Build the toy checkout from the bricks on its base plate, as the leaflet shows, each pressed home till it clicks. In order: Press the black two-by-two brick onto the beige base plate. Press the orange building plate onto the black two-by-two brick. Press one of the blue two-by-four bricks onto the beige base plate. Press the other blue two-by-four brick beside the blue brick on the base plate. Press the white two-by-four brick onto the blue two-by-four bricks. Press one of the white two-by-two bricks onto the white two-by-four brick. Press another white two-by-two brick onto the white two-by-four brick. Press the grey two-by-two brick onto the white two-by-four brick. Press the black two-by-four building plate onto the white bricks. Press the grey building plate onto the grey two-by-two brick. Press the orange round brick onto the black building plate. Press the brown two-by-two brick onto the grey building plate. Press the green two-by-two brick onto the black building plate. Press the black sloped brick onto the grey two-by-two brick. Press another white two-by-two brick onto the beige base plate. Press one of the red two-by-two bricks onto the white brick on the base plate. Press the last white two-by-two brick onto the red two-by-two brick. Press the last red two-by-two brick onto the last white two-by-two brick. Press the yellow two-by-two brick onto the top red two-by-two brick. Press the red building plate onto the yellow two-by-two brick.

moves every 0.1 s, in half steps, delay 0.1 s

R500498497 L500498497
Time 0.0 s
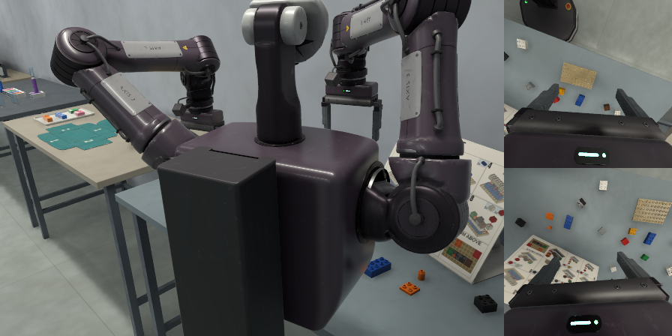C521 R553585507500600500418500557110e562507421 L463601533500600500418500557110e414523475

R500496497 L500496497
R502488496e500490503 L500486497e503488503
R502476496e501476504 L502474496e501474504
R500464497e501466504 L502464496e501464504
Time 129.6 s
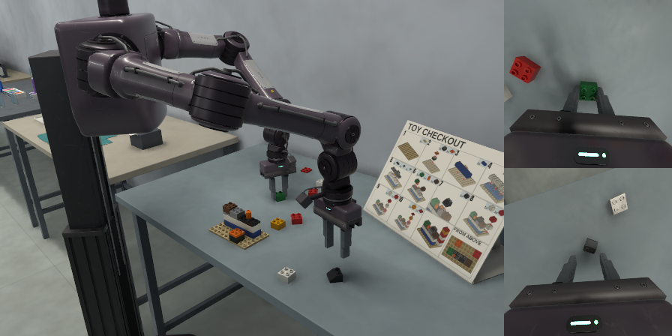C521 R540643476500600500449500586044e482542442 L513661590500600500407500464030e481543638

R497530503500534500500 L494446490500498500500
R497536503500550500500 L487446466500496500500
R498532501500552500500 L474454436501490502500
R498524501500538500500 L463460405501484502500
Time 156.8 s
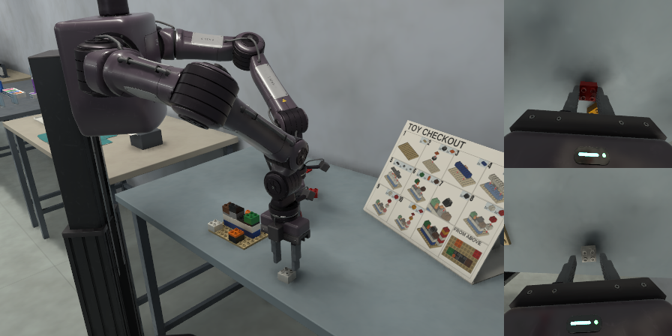C521 R511654481500600500575500434044e476537434 L523657550500600501500501400030e494541600

L448432497500484500500e499456533
L418430494500474500500
L396434492500464500500
L382446491500460500500
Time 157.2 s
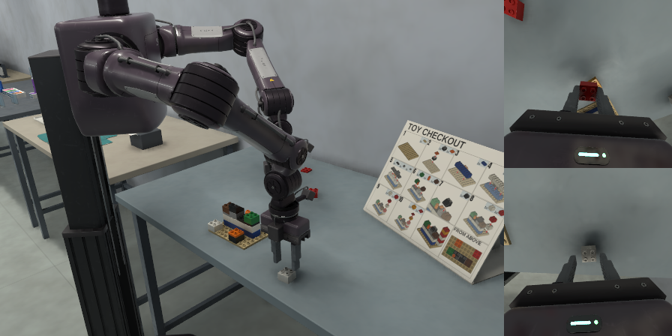C521 R511654481500600500575500434044e476537434 L510642548500600500515500401030e494532608

L375458489501458502500e499496511
L372472489501458502500
L372486489501458502500
L382498491501458502500
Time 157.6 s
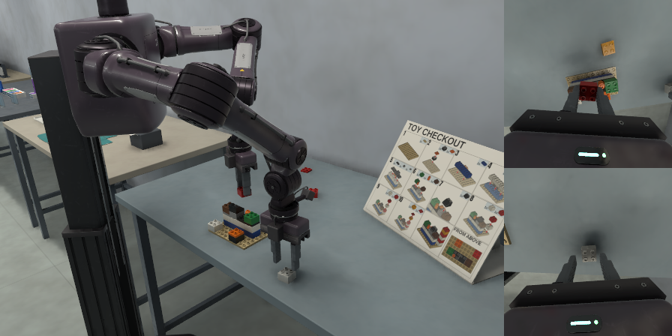C521 R510654481500600500575500434044e476537434 L482634546501600500546500411030e493532611

L400508491500462500500
L429518495498472501500
L457522500498484501500
L480514501500492500500
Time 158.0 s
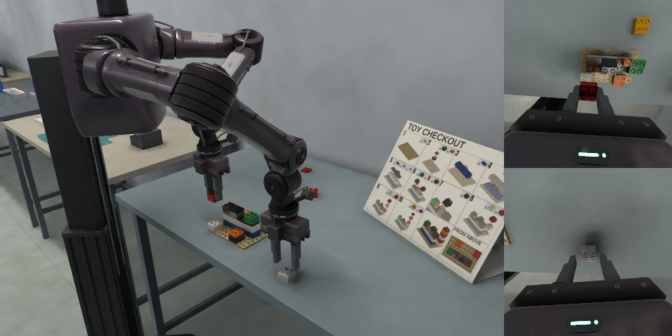C521 R511653481500600500575500434044e476537434 L463636544500600500566500425030e493539605

hold
hold
hold
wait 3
R497514500500502500500 L498520501e500502497
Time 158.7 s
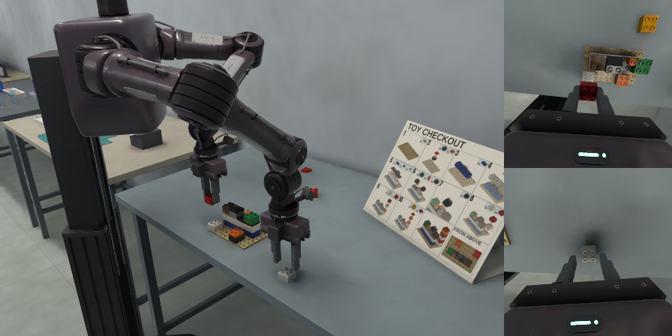C521 R511654481500600500575500434044e476537434 L462638544500600500567500426030e493541604

R497530497500504500500 L498540501e499516498
R497532497 L498550501
R497524500 L500550503
R496514501 L497542503
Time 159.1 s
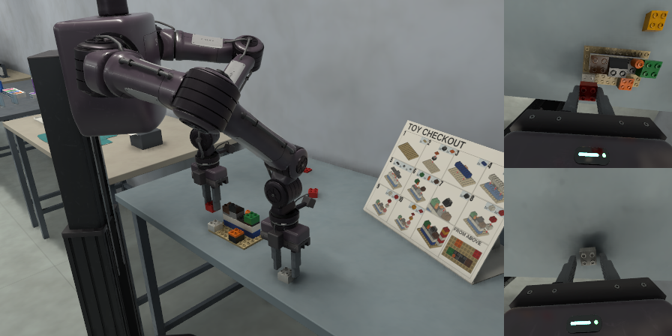C521 R511659480500600500574500432044e477541436 L462646544500600500567500426030e492546603

R497506503 L497534503
L498522501
R498500501 L498512501
L498504501
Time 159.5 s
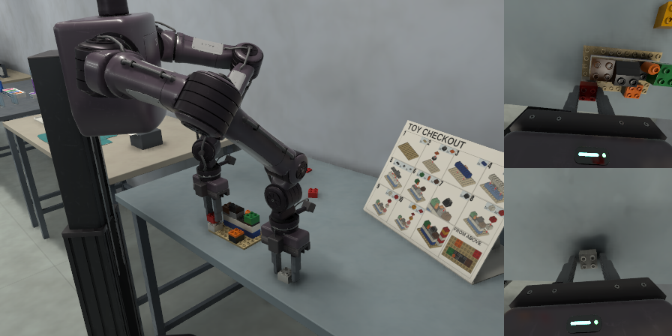C521 R510661480500600500574500432044e477541436 L462653544500600500567500426030e492550602

L498502501
L498504501
hold
L497504503
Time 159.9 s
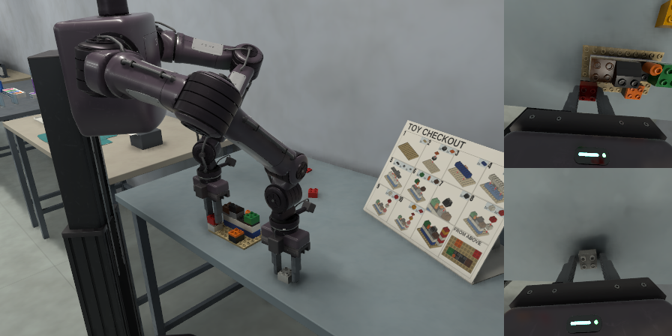C521 R510661480500600500574500432044e477541436 L462654544500600500567500426030e492550602

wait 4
L497498503
L497494503
hold
L498500501
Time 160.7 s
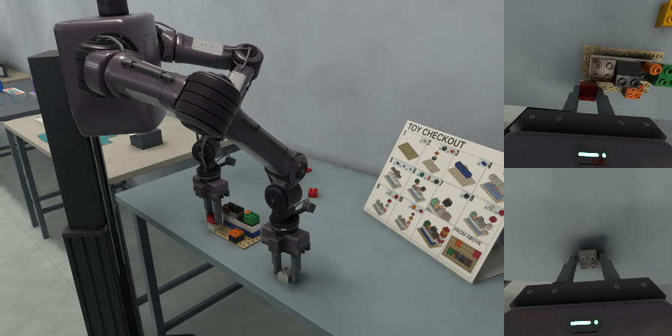C521 R510661480500600500574500432044e477541436 L462653544500600500567500426030e492550603

hold
L498504501
L497504503
L497504503
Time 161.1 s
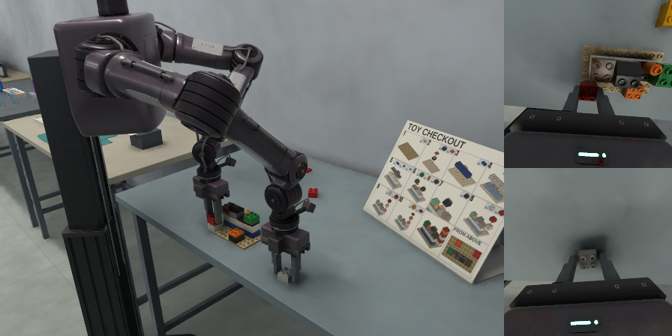C521 R510661480500600500574500432044e477541436 L462654544500600500567500426030e492550603

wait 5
L497500503
L498494504
hold
L498498501
L498502501
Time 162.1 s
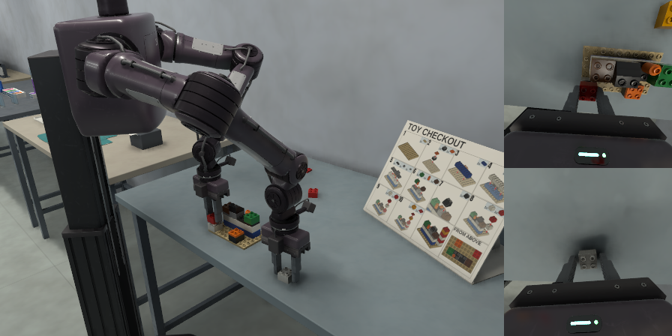C521 R510661480500600500574500432044e477541436 L462653544500600500567500426030e492550603

L498504501
L497504503
L497504503
hold
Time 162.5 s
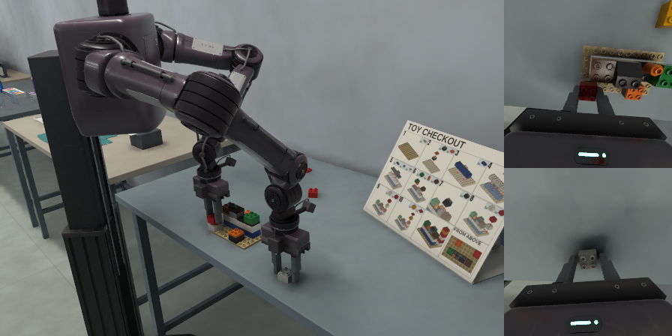C521 R510661480500600500574500432044e477541436 L462654544500600500567500426030e491550603

hold
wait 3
L497516503
L497526503
L497522503
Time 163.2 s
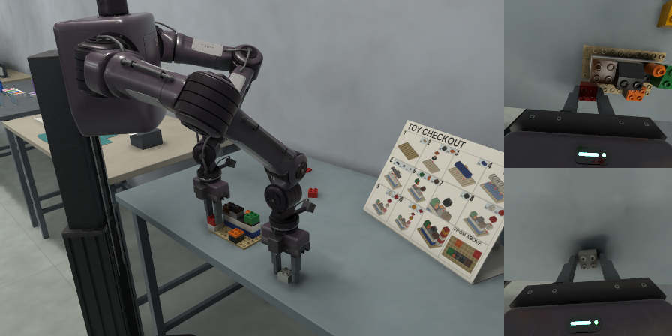C521 R510661480500600500574500432044e477541436 L462655544500600500567500426031e491551603

L497520503
L497512503
L497502503
L497500503
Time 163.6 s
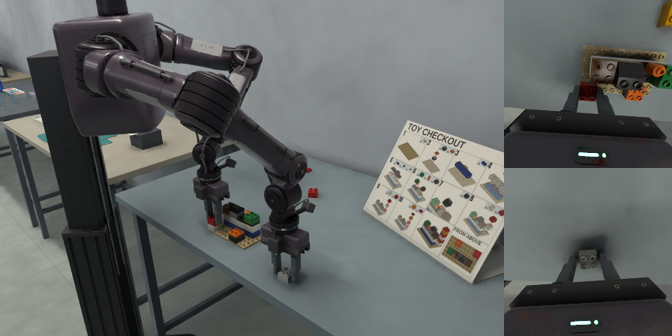C521 R510661480500600500574500433044e477542436 L462655544500600500567500426030e491551603

hold
hold
hold
R498498501500500500460 L497500503500500500514
R498498501500500500460
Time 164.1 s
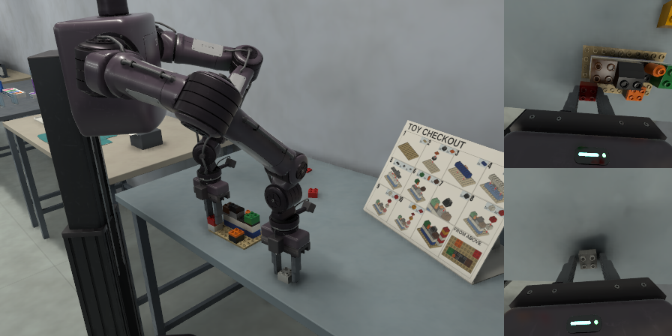C521 R510661480500600500574500432044e477541436 L462655544500600500567500426030e491551603

R497498503500500500460
hold
R498498501500500500469
hold
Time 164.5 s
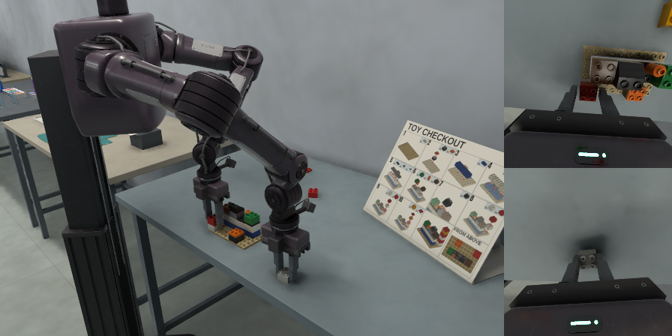C521 R510661480500600500574500432030e477541436 L462655544500600500567500426044e491551603

R498494501 L497494500
R498476501 L497474500e507478499
R495454504499500498500 L498450501
R486448515 L498432501
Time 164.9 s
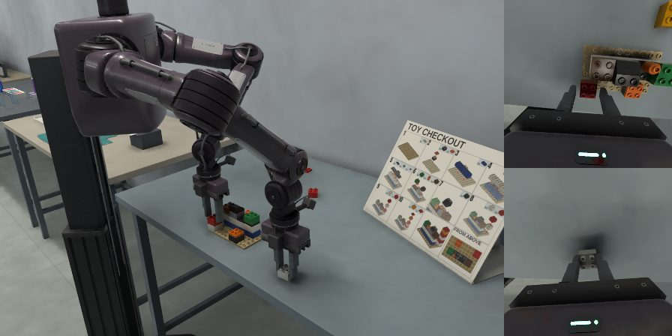C521 R511658480500600500574500433030e477540435 L462651544500600500567500426044e492549603

R476452531 L500426503
R459458556500502500500 L511440509500498500500
R443462578500504500500 L525462520500494500500
R434470588498504501500 L551482535498488501500
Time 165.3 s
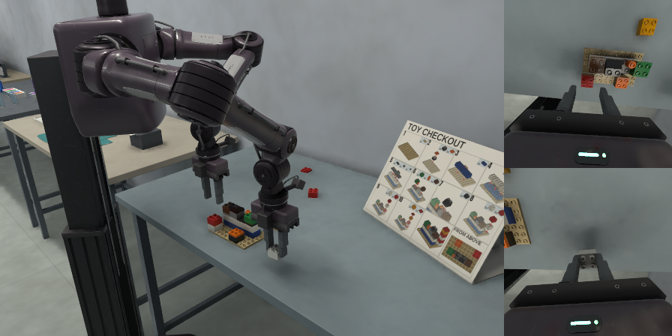C521 R502647491501600500573500431030e477536435 L465637546500600500569500427044e493539608

R429474595498504501500 L577496550500482500500
R426476598500504500500e539508558 L590508559500478500500
R427476597e542508567 L597516564500478500500
R426476595500504500500e542512580 L600518564500478500500
